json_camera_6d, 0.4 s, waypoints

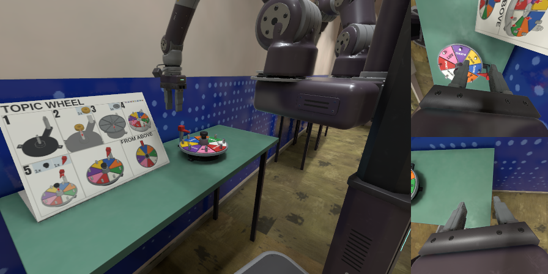R 339 -181 1099, -58 64 50, 43 -28 86, 62. L -125 -118 782, -2 94 33, -79 -22 58, 46. Base. Camera 361, 3 -95 -32
{"right": {"position": [0.339, -0.181, 1.099], "rotation": [-0.692, -0.713, 0.112, 0.429, -0.281, 0.858], "gripper": 0.062}, "left": {"position": [-0.125, -0.118, 0.782], "rotation": [-0.618, 0.247, -0.746, -0.786, -0.221, 0.578], "gripper": 0.046}, "base": [0.000, 0.000, 0.000]}

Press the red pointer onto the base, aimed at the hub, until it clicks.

{"right": {"position": [0.339, -0.181, 1.100], "rotation": [-0.692, -0.713, 0.112, 0.430, -0.283, 0.858], "gripper": 0.062}, "left": {"position": [-0.126, -0.120, 0.773], "rotation": [-0.619, 0.243, -0.747, -0.786, -0.213, 0.581], "gripper": 0.046}, "base": [0.000, 0.000, 0.000]}
